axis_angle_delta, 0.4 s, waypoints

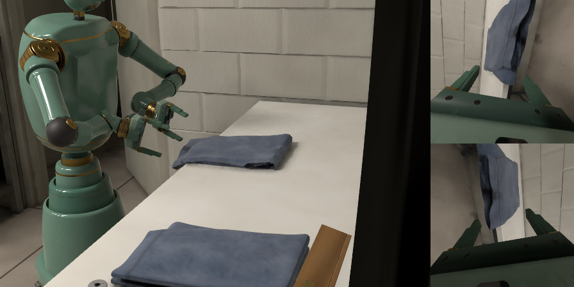R 433 -87 55, 92 23 -33, 31 9 95, 97. L 437 73 57, 92 -23 -32, -31 8 -95, 94. Base. Camera 1308 -1755 700, -35 87 -33, 93 36 -4

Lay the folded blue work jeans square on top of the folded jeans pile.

right position: 1.6 0.8 -4.7; rotation: 0.25 -0.97 0.07 11.1; gripper: 10.0
left position: 1.8 -0.6 -4.9; rotation: -0.26 -0.96 -0.04 10.8; gripper: 10.0
base: 0.0 0.0 0.0
